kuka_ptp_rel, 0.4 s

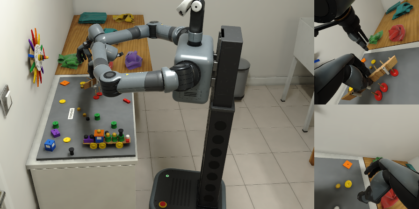R joints 60 59 -56 98 49 -84 78, 672 -249 160, -6 4 -100, 87 -48 -7, 56, tips 17 11 124, 27 83 125, 6 84 125, -16 83 121. L joints 79 32 -68 87 -125 61 -134, 565 -131 139, 7 -4 -100, -86 51 -9, 1, tips 17 -37 123, 24 -54 125, 6 -54 124, -13 -52 121. Torso joints 612. Base. Camera 28 1480 1073, 10 -83 -55, -99 -14 3

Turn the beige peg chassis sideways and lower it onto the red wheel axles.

R: PTP_REL {A1 -6.26, A2 7.23, A3 1.85, A4 -0.55, A5 1.69, A6 15.82, A7 -17.16}
R: GRIP(55.9)
L: PTP_REL {A1 3.29, A2 -9.68, A3 -1.51, A4 -9.50, A5 -3.25, A6 9.33, A7 12.23}
L: GRIP(0.0)
L: SET_thumb({thumb_x -1.4, thumb_y 0.4, thumb_z -0.6})
L: SET_ring({ring_x 0.0, ring_y 0.1, ring_z -1.0})
